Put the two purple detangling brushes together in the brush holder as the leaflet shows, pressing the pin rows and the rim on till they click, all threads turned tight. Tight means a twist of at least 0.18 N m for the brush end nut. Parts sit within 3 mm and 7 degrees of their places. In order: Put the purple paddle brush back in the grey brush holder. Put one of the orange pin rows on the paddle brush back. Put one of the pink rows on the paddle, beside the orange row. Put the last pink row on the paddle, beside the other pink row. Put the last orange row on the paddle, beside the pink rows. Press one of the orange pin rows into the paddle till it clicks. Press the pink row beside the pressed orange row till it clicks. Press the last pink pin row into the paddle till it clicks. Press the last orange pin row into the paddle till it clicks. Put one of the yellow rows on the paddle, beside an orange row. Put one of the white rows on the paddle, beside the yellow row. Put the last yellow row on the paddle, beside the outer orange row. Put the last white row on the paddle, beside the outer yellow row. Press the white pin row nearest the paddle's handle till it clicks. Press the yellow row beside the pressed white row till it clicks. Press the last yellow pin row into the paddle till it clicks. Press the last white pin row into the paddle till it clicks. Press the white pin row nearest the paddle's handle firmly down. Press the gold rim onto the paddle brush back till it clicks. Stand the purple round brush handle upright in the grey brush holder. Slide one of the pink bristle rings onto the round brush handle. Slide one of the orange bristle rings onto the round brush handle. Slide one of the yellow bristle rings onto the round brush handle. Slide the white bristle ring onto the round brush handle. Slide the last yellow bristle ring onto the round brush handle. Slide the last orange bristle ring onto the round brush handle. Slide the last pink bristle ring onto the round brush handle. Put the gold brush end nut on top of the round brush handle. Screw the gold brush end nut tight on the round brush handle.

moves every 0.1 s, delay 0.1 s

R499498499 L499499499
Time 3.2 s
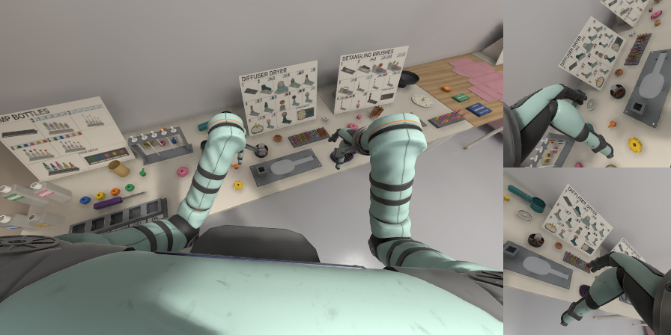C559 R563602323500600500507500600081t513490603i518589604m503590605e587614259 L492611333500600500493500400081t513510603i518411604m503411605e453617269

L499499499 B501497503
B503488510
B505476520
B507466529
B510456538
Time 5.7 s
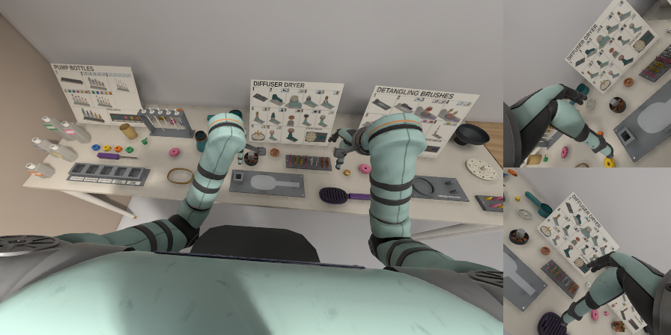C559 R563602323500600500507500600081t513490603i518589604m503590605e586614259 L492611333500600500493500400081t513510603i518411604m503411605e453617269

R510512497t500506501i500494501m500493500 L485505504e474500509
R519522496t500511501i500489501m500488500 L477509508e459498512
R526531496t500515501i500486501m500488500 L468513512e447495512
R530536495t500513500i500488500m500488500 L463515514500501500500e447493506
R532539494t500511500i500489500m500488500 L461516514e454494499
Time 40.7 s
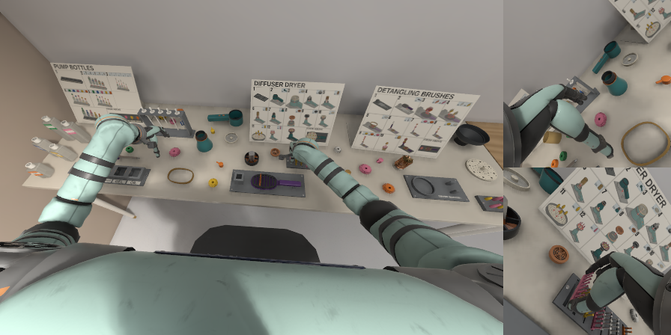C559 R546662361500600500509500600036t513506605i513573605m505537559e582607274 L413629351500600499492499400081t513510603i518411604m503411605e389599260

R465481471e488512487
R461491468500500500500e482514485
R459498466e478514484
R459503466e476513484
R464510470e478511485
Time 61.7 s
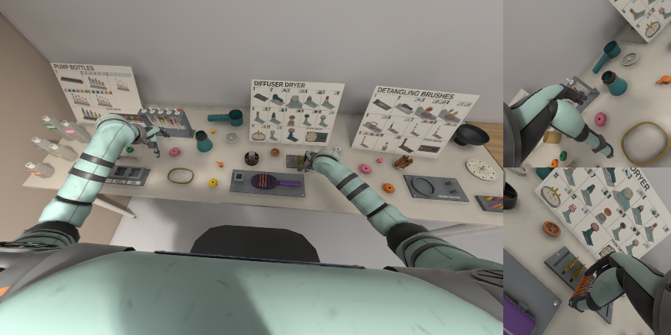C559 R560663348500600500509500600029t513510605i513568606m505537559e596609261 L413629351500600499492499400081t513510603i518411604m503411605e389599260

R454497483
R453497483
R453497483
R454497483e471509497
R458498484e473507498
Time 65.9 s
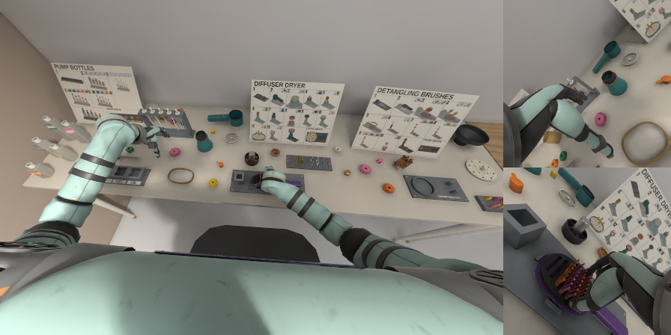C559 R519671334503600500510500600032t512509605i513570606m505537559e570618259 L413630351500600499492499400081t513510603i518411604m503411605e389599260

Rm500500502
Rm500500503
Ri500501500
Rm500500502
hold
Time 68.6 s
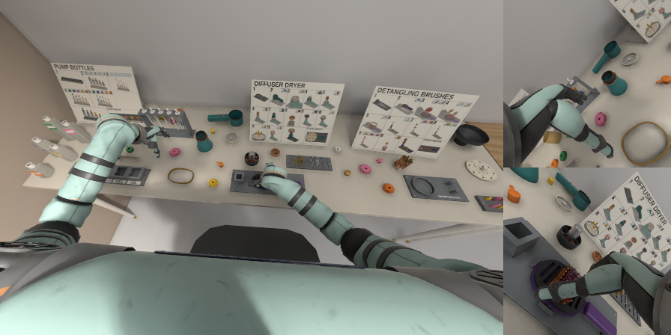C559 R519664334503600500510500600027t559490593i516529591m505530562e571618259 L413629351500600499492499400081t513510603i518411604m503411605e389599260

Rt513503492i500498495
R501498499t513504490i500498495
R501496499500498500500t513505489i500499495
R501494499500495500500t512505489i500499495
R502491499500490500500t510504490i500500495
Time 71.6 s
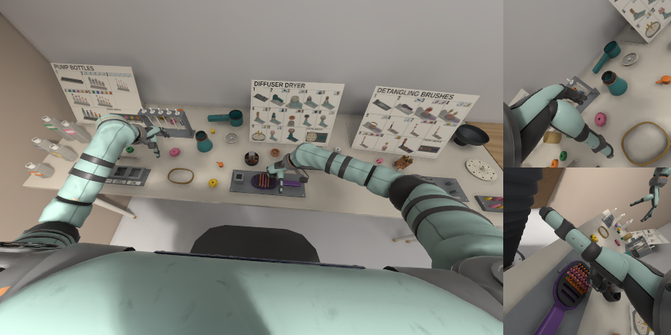C559 R524662332500600500400500509000t604516534i516528562m505530562e595592285 L413630351500600499492499400081t513510603i518411604m503411605e389599260

hold
hold
R500504499
R500510499
R501514498
R501515499
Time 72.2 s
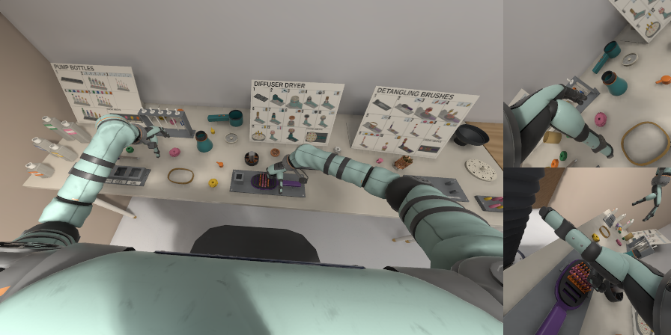C559 R524665332500600500400500509000t604516534i516528562m505530562e594593284 L413630351500600499492499400081t513510603i518411604m503411605e389599260

R500512499
R500508499
R501506499
R501505499
R501505499
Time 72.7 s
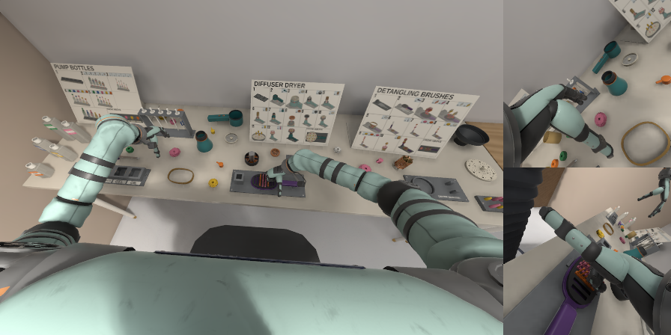C559 R524672332500600500400500509000t604516534i516528562m505530562e590597283 L413630351500600499492499400081t513510603i518411604m503411605e389599260

R500506499
R501508499
R502510498m499500502
R502510498m499501504
R503509498m499502506
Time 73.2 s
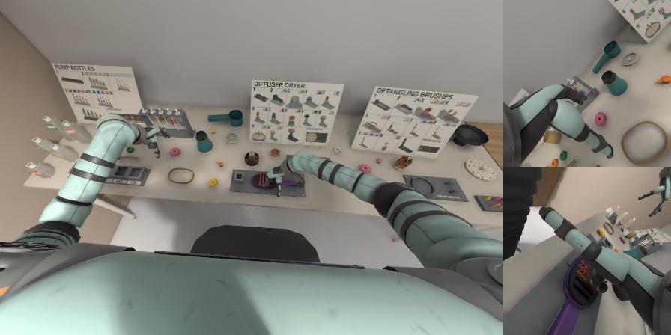C559 R523674333499600501400499509000t604516534i516528562m505529560e589598284 L413630352500600499492499400081t513510603i518411604m503411605e390600261

R503504498m499503509
R503499498m500505510
R501495498m501505509
R499492498m501504504
R494492497m501500497
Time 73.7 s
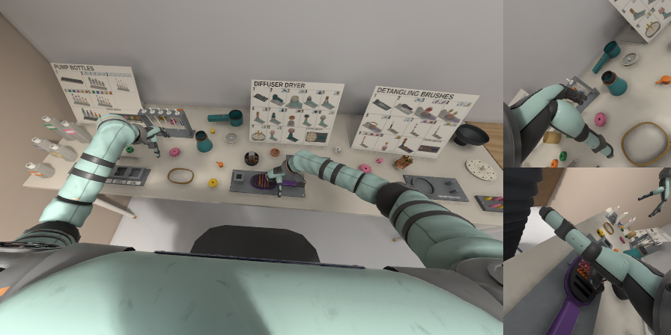C559 R524673332499600500400499509001t604516534i516528562m504532569e590597283 L413630351500600499492499400081t513510603i518411604m503411605e389599260

R490496496m500497493
R492501497
R498504499
R500506499m500499498
R501507499m500499499
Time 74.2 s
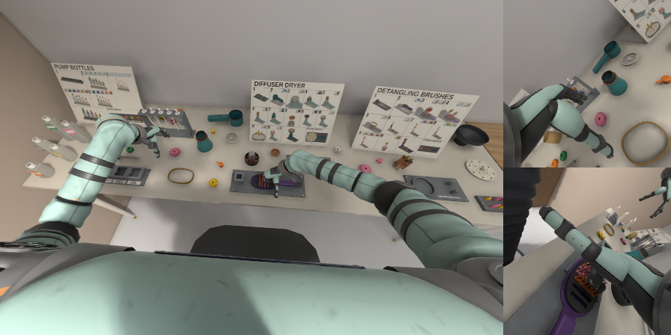C559 R521672331500600500400500509001t604516534i516528562m505530563e588598284 L413630351500600499492499400081t513510603i518411604m503411605e389599260

R502508499
R502510498
R502510498m500500503
R503509498m500501505
R504504498m500502508
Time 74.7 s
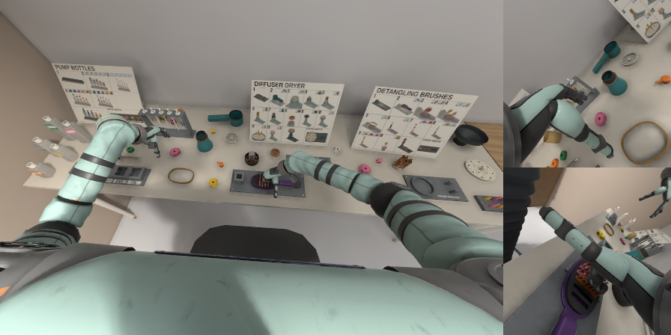C559 R520674333499600501400499509000t604516534i516528562m505528560e587599284 L413630352500600499492499400081t513510603i518411604m503411605e390600261

R504499498m500504509
R502499498m500505508
Rm500505505
Rm499504502
Rm499502499
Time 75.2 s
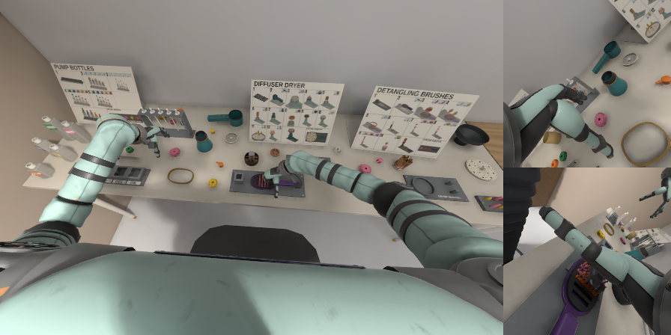C559 R520673331500600500400500509001t604516534i516528562m505531565e588598283 L413629351500600499492499400081t513510603i518411604m503411605e389599260

R499500499m499499497
R500496499m500496495
R500492499m500494495
R495493499m501497498
R490497500m501500502
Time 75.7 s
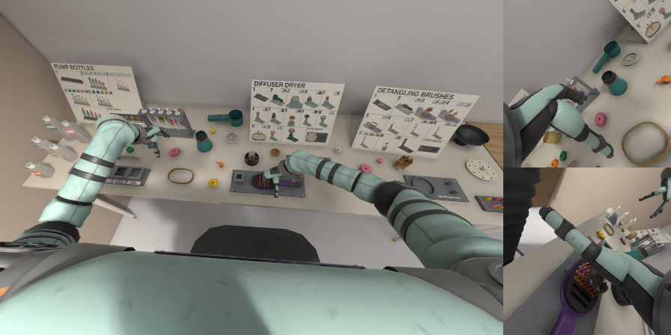C559 R520672331500600500400500509000t604516534i516528562m504529560e589597283 L413630351500600499492499400081t513510603i518411604m503411605e389599260

R493501500
R498504499m500502502
R500506499
R500506499
R502508499m500501501
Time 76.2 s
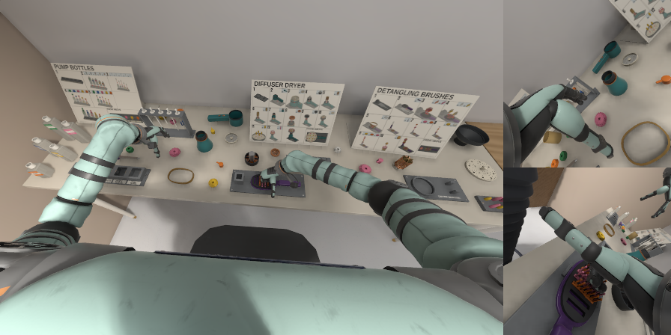C559 R517673332500600500400500509000t604516534i516528562m505529561e586598284 L413630351500600499492499400081t513510603i518411604m503411605e389599260

R502510498m500501503
R503510498m500501505
R503509499m500501507e497500502
R503504499m499502508
R503499498m499504508
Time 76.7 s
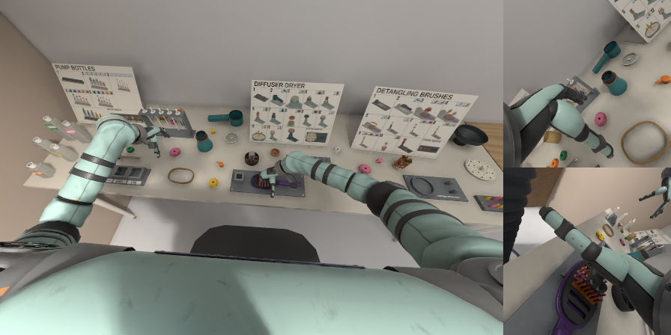C559 R517674333499600501400498509000t604516534i516528562m505528561e585599285 L413630352500600499492499400081t513510603i518411604m503411605e390600261

R502495499
R500492499m500504503
R494493501m501501498
R490496503m501498495
R493501502m501497495
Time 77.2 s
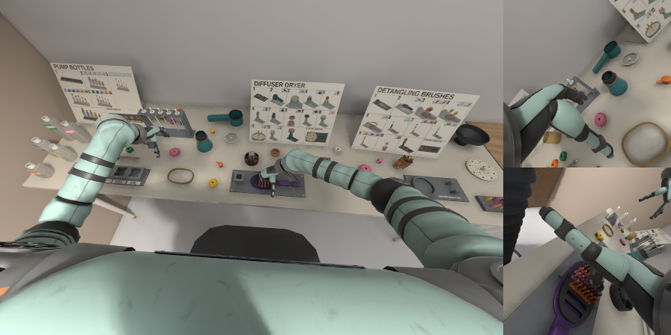C559 R516671332500600500400500509002t604516534i516528562m504533567e586597285 L413629351500600499492499400081t513510603i518411604m503411605e389599259

R498504500m500498497
R501506499
R502506499
R502508498
R501510498m500500501
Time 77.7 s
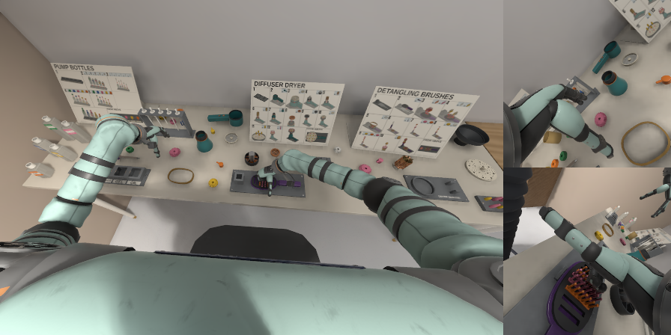C559 R514673333500600500400500509000t604516534i516528562m505529561e583598286 L413629351500600499492499400081t513510603i518411604m503411605e389599260

R502510498m500500503
R503509498m500501506
R503504498m500502508
R503499498m500503510
R503495498m499504509
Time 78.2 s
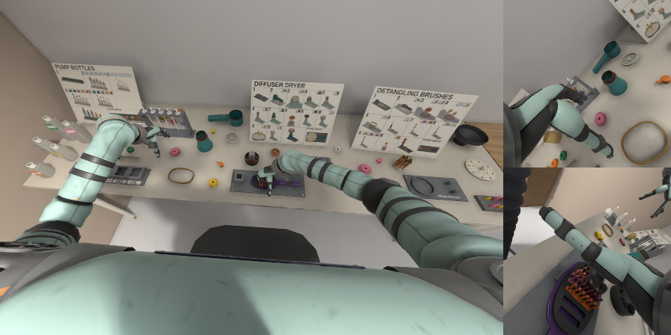C559 R514673334499600501400499509000t604516534i516528562m505528563e583598286 L413630352500600499492499400081t513510603i518411604m503411605e390600260

R501492498m499504506
R500493498m500503500
Rm500500494
Rm501498494
Rm500497495
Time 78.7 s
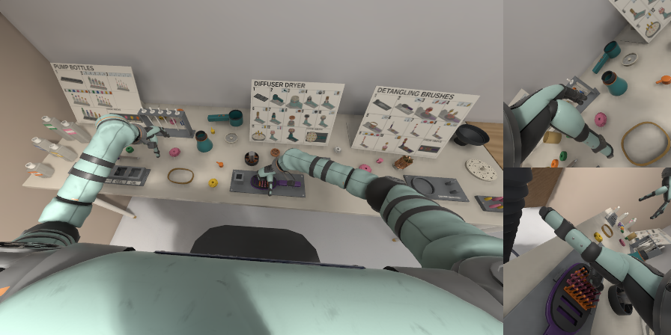C559 R514671333500600500400500509002t604516534i516528562m504532567e584597286 L413629351500600499492499400081t513510603i518411604m503411605e389599260

R501498500
R502495500
R502490500
R503484500
R504478501
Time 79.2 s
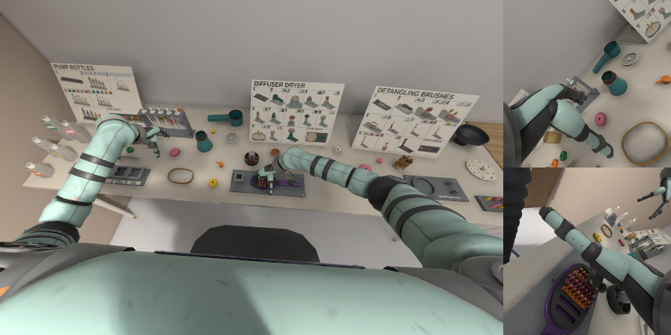C559 R515669333500600500400500509000t604516534i516528562m504530562e585596286 L413629351500600499492499400081t513510603i518411604m503411605e389599260

R505476501
R504477501
R503482501
R503488500
R502494499
